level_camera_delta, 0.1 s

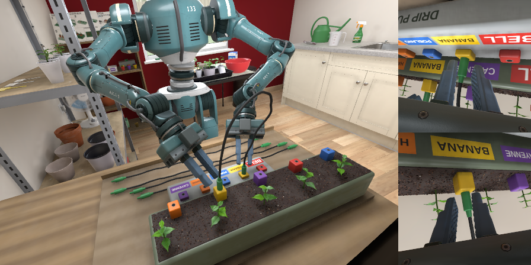R -1 296 304, 59 65 -48, 64 0 77, 20. L 99 351 416, -14 65 -75, 98 0 -19, 20. Base. Camera 440, -4 51 86, 100 9 0

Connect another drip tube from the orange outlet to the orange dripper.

R469484518508494511500 L510485532513506496500 B500500500
